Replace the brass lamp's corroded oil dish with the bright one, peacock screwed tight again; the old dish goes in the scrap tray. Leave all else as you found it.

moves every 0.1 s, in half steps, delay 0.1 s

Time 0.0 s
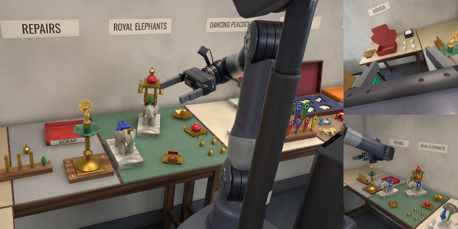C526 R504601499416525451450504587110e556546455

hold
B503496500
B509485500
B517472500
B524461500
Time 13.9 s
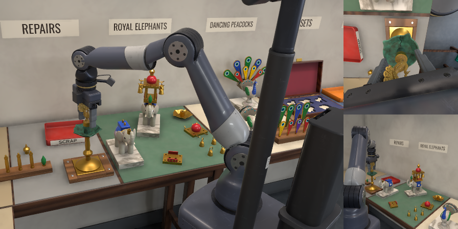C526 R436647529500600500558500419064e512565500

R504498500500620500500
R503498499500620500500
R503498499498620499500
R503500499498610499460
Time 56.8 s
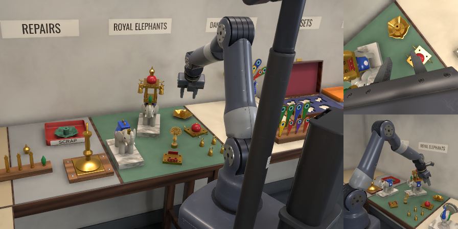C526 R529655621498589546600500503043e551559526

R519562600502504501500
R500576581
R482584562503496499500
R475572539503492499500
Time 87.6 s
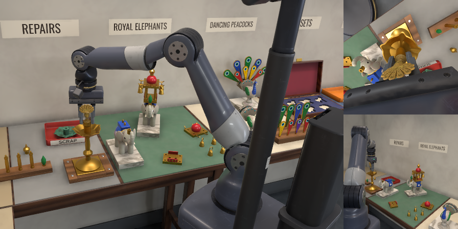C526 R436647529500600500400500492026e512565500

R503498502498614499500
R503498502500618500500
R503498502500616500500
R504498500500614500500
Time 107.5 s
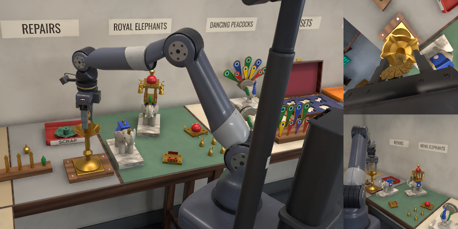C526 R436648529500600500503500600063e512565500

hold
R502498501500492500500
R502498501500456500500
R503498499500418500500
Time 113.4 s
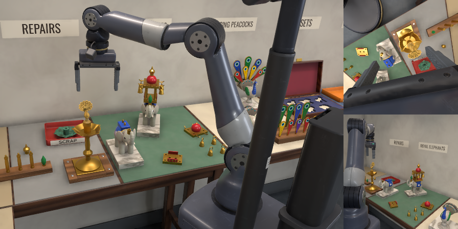C526 R448613525499600500403499475109e525556495

R512498496
hold
hold
hold
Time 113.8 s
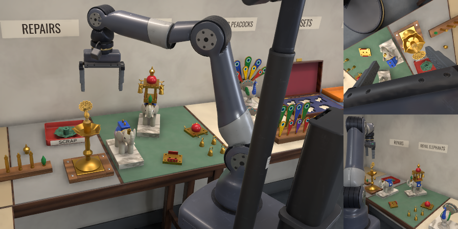C526 R450613524500600500403500475109e529554493

hold
hold
hold
hold
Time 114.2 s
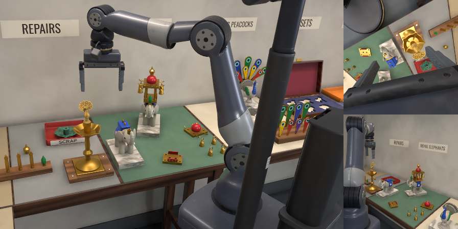C526 R450613524500600500403500475109e529554493

hold
hold
hold
hold
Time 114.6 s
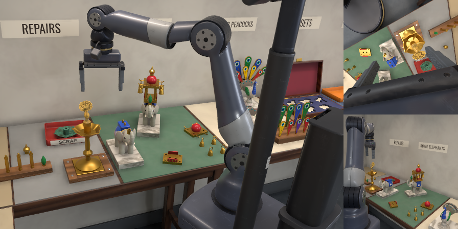C526 R450613524500600500403500475109e529554493

done
